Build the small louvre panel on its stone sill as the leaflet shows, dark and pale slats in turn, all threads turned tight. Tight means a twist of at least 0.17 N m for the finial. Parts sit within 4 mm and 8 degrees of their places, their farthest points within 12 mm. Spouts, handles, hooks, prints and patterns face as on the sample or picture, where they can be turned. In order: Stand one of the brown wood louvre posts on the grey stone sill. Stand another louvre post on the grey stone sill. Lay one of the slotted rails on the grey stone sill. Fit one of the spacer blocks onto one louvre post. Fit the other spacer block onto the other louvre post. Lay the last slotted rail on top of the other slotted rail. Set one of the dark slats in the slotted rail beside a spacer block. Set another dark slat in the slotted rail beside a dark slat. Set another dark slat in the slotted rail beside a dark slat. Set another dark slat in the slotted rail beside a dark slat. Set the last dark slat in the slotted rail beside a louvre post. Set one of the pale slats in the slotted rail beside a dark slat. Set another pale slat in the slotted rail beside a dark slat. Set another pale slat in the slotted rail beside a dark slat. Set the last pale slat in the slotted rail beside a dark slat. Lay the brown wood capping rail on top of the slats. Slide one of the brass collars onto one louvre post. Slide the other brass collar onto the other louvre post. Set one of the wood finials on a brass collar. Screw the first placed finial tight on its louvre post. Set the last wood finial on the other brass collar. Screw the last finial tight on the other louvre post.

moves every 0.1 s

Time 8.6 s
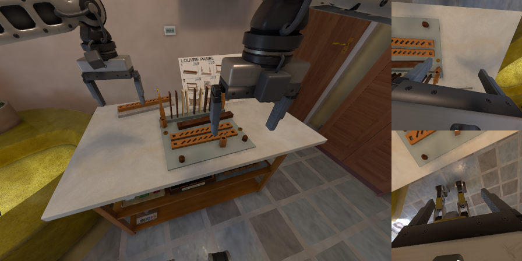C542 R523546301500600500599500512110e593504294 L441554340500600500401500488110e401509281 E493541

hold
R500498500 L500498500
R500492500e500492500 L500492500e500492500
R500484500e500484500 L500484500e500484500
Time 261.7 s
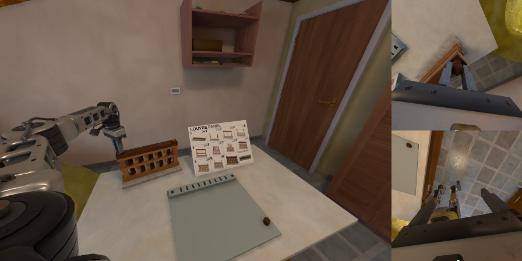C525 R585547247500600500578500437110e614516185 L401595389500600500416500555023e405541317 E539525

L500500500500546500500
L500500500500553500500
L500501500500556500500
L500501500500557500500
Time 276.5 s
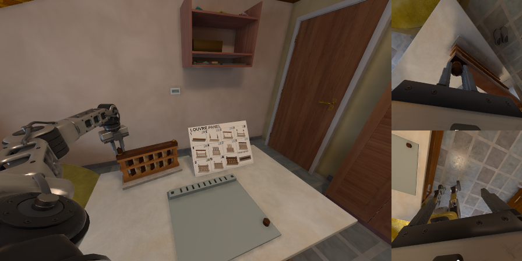C525 R585549247500600500578500437110e614516185 L401598389500600500571500570024e405543317 E539525

L500500500500557500500
L500500500500557500500
L500500500499557500500
L500500500499557500500
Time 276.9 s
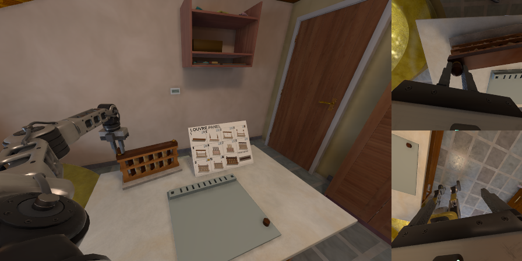C525 R585549247500600500578500437110e614516185 L401598389500600500600500505024e405543317 E539525

L500500500500557500500
L500500499500557500500
L500500499500557500500
L500500500500557500500
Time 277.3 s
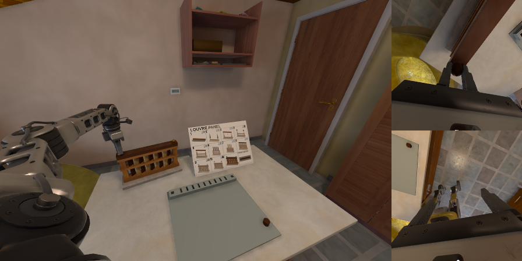C525 R585549247500600500578500437110e614516185 L401598389500600501563500422024e405543317 E539525

L500500500499557500500
L500500500499557501500
L500500500500557500500
L500500500500557500500
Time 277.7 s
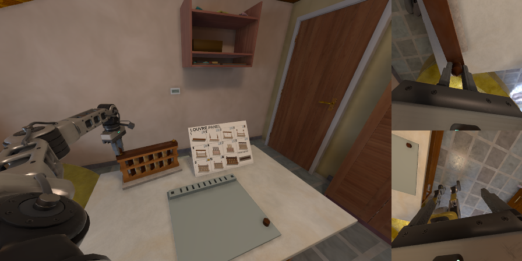C525 R585549247500600500578500437110e614516185 L401598389500600500484500401024e405543317 E539525

L500500500500556500500
L500500500500556500500
L500500500500553500500
L500500500500545500500
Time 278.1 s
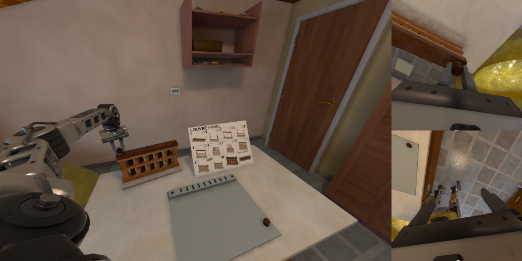C525 R585549247500600500578500437110e614516185 L401598389500600500419500442024e405543317 E539525

L500500500500526500500
L500500500500509500500
hold
hold
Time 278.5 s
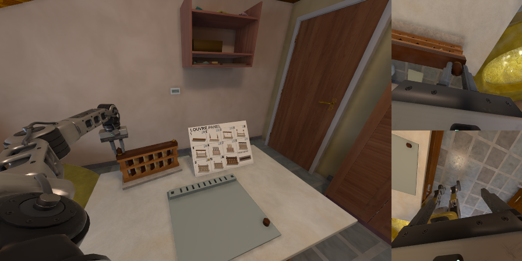C525 R585549247500600500578500437110e614516185 L401598389500600500411500455024e405543317 E539525

L500500500500500500511
hold
hold
hold
L500500500500496500500
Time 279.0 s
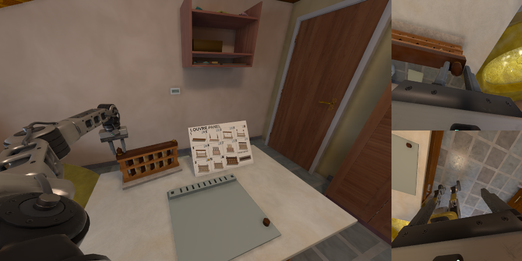C525 R585549247500600500578500437110e614516185 L401598389500600500411500455035e405543317 E539525

L500500500500479500500
L500500500500460500500
L500500500500449500500
L500500500500445500500
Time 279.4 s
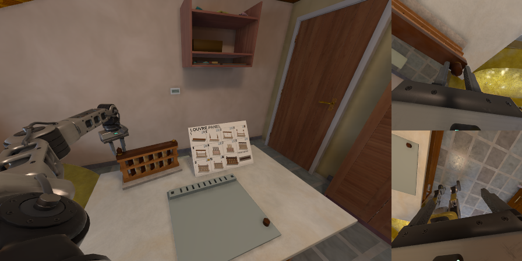C525 R585549247500600500578500437110e614516185 L401598389500600500443500418035e405543317 E539525

L500500500500444500500
L500500500500443500500
L500500500500443500500
L500500500500443500500
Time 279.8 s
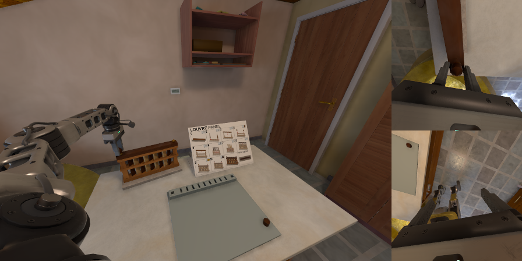C525 R585549247500600500578500437110e614516185 L401598389500600500523500403035e405544317 E539525

L500500500500443500500
L500500500500443501500
L500500500500443501500
L501500500500444500500
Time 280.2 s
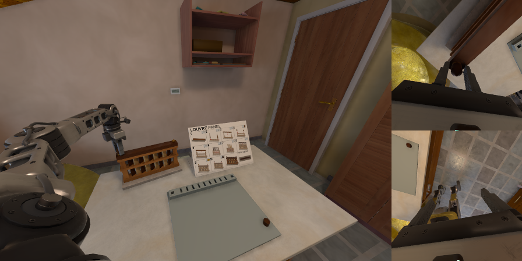C525 R585549247500600500578500437110e614516185 L401598389500600500582500443035e405544317 E539525

L500500500501444500500
L500500500501443500500
L500500500500443500500
L500500500500443500500
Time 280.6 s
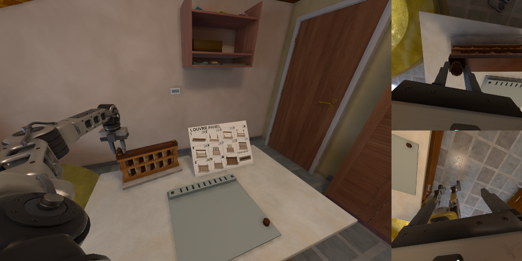C525 R585549247500600500578500437110e614516185 L401598389500600500595500532035e405544317 E539525

L500500500500443500500
L500500500500443500500
L500500500500443500500
L500500500500443500500
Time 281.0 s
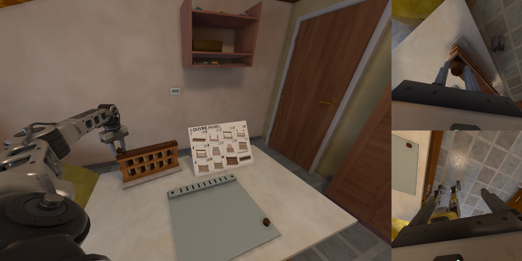C525 R585549247500600500578500437110e614516185 L401598389500600500539500592035e405544317 E539525

L500500500500443500500
L500500500500443500500
L500500500500443500500
L500500500500444500500
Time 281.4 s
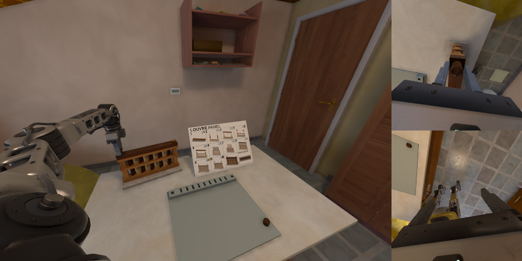C525 R585549247500600500578500437110e614516185 L401598389500600500458500591035e405544317 E539525

L500500500500448500500
L500500500500455500500
L500500500500473500500
hold
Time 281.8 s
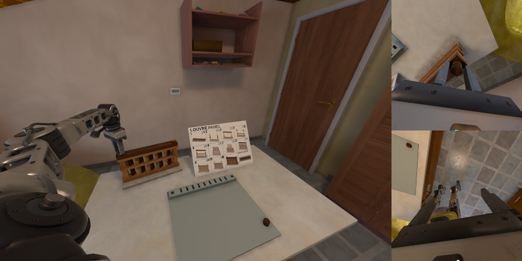C525 R585549247500600500578500437110e614516185 L401598389500600500413500549035e405544317 E539525

hold
L500500500500500500484
hold
hold
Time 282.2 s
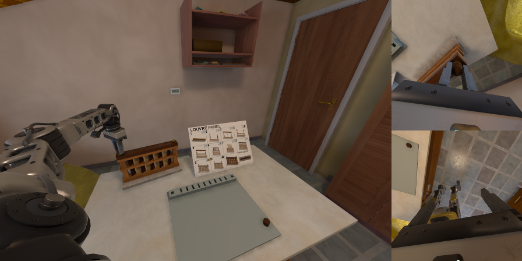C525 R585549247500600500578500437110e614516185 L401598389500600500412500548024e405544317 E539525

hold
L500500500500505500493
L500500500500522500504
L500500500500539500500
